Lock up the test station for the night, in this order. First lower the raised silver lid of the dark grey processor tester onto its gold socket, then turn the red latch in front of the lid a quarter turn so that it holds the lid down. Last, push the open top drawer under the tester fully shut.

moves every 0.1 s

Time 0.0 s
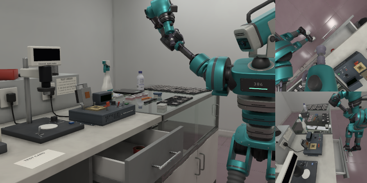C508 R535491516520590461411499454040e543482595

hold
R490504505501501504500
R473509513502504510500
R461513519502505515500
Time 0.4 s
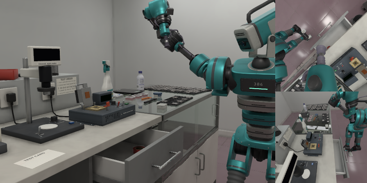C508 R528494520509592462410491457040e543484596

R456515521502506517500
R455515522503506518500
R454515522503506518500e504509512
R454516523503506519500
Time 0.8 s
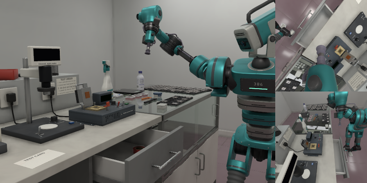C508 R510500528485592465411472464040e543489602

R453516523503507519500
R452516523503507518500
R452516523504506516500
R452517523505506513500
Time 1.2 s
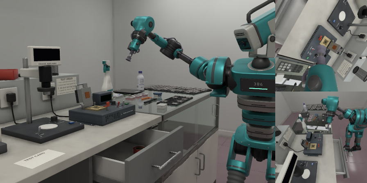C508 R487508540457586473419450470040e544494606

R452517523506506509500
R451516523506505506500
R451517524506505505500
R451517524506505505500
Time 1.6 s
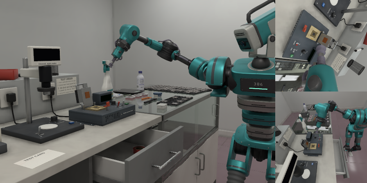C508 R468514549449584483421446472040e540497603

R452516523506505506500
R451516523506506506500
R451516523506505505500
R453517522506505505500
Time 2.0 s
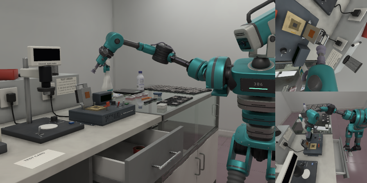C508 R445522560441581495423442473040e532501596

R455516521506505505500
R462516517505504504500
R470518511503503503500
R476519507
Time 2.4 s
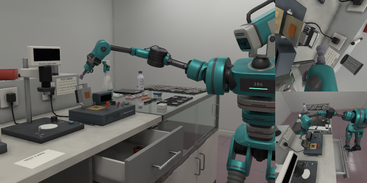C508 R430530566438578503424441474040e525505587

R480522504
R481522502
R482522501
R491518498
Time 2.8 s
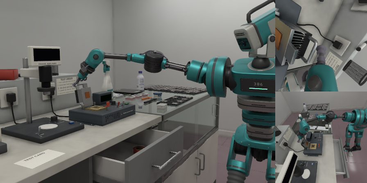C508 R422540567437578503424440474040e520510578

R502512495
R511504492
R515499490
R519497488
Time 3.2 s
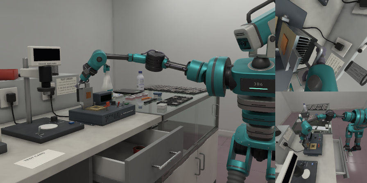C508 R427540563437578503425440474040e521509583

R524497486501500499500
R524498486
R521498487500500499500
R519499489500500498500
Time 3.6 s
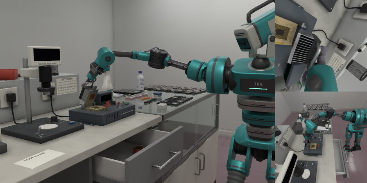C508 R436539557438578503424441473040e525507590

R518501490500500498500
R518503490500500498500e505497507
R518506489500500498500
R517509489
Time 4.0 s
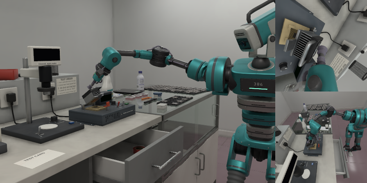C508 R444541553440580503423443473040e528504592

R516510491500500498500
R514511492
R513513492
R510513494
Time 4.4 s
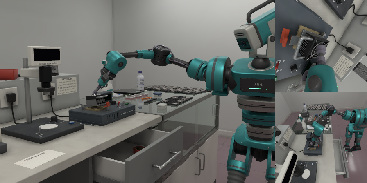C508 R450546549441581503422444473040e529503594

R506512496
R503508498
R502505499500500499500
hold
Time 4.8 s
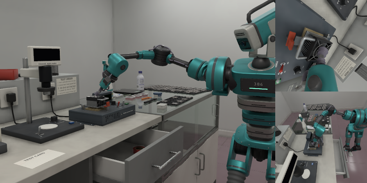C508 R452548549441581503422444473040e530503594

hold
R513491509
R528484518
R534493519
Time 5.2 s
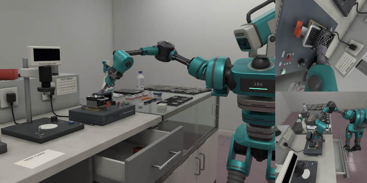C508 R460544553441581503422444473040e535497598

R531511514
R519527504
R508533495
R500526487
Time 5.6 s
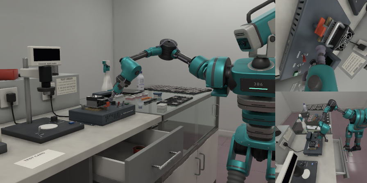C508 R467556554441581503421444473040e539495601

R496514482
R501505482
R507500486
R509498488
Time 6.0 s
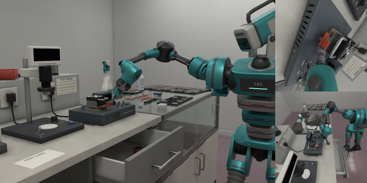C508 R468558548441581504421444473040e535497598

R508498488500500500500e498503499
R505498489
R503498491
R501498491
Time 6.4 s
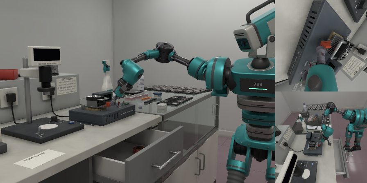C508 R469557545441581505421444474040e534498597

R501499488
R502500485
R502501482
hold
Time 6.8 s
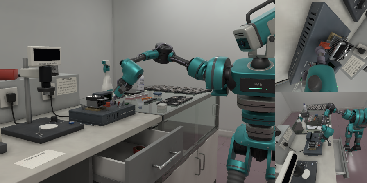C508 R469557544441581506421444474040e532499596

R503500484
R500500496501500500500
hold
hold
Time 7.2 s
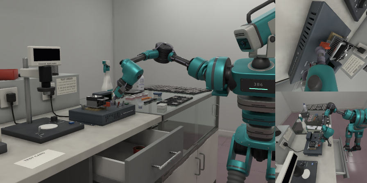C508 R469557544441581508421445474040e533499596

hold
hold
R500500497
R500499498
R500499499
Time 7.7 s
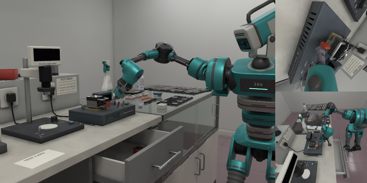C508 R469557544441581507421445474040e533499596

R503499499
R512498499
R522497496
R531498487
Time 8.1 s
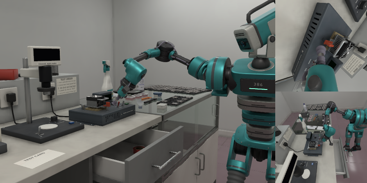C508 R473557544441581507421444474040e535496597

R536502478
R540506472500500499500
R543509470501500498500
R544511469501500498500e479524485
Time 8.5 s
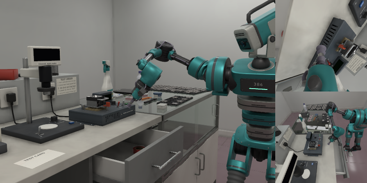C508 R492558532442581507420445474040e531498593

R542511470501500498500e476533483
R535510475
R530508480e485509476
R530507480500500499500e493476465
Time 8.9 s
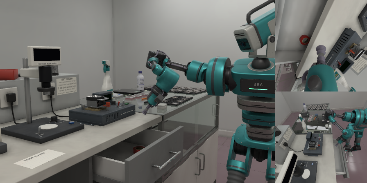C508 R508563521443582508420447473040e523508584

R536509474
R541511469501500498500
R543514468e499478432
R542519470500499497500e502491434
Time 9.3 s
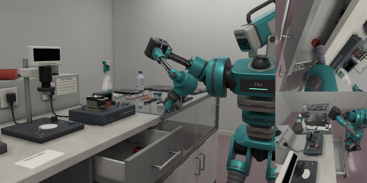C508 R525567509444583510419448473040e522494558

R537527474498498497500e503502441
R531534478495498497500e499518452
R522541484492498497500e493533468
R514546490491497497500e488542484
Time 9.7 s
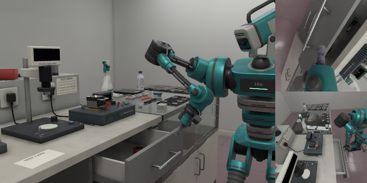C508 R538579500447585505418450473040e521501536

R508548494490497497500e491542489
R503548497490497497500
R501546499491497497500
R500541501492498498500
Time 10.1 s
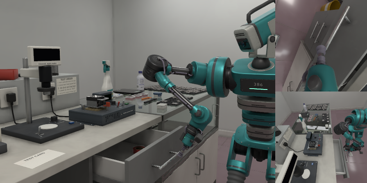C508 R541603498451587489416450477040e519517532

R496529503494498499500
R490517506496499499500
R485508509e496499514
R482502511
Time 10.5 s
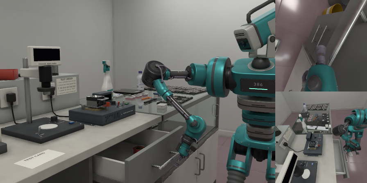C508 R538612500453586483416450479040e517522534

R479500513501500501500
R475500516503500502500
R470500520504501502500
R467500521504502502500
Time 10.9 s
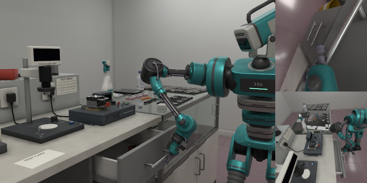C508 R528612505451586485417449478040e515519544

R466500522504502502500
R466499522504501503500
R466499522504501503500
R468500520504501502500e501501529
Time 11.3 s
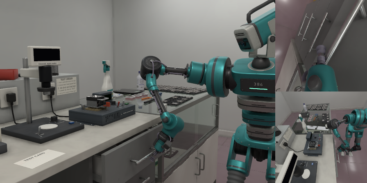C508 R512612516447585492419447476040e515517557

R474500516503501502500e501504525
R480500512e502501517
R485500509e502498513
R489500507e501501510
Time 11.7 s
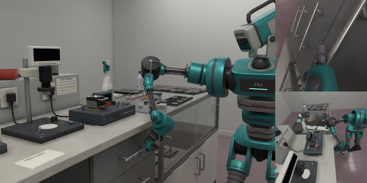C508 R503612521446584495419446476040e515518565

R494499504e501501506
Re500501503
hold
hold
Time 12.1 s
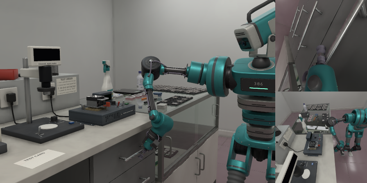C508 R502612522445584495420446476040e515518566

R498499502
R506498497
R516495490500500499500
R524488485
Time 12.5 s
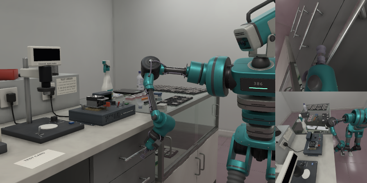C508 R505611520445584495419446476040e515517563

R526481484
R524473485
R522467486
R520467488
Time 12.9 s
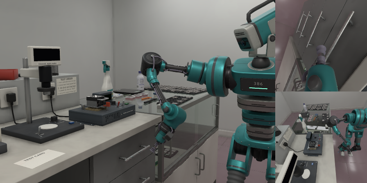C508 R516600513446584495419446476040e516512559

R517472491
R509484494
hold
R500500500
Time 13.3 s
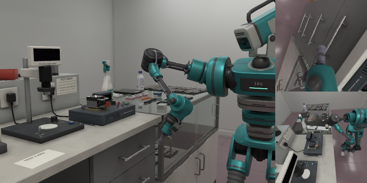C508 R521592511446584495419446475040e516508558

hold
hold
hold
hold
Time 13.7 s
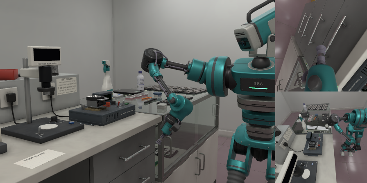C508 R521592511446584495419446476040e516508558

hold
hold
hold
hold
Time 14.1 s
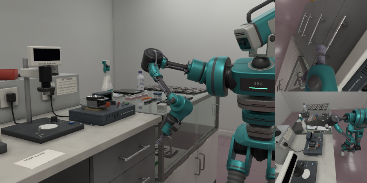C508 R521592511446584495419446476040e516508558

done
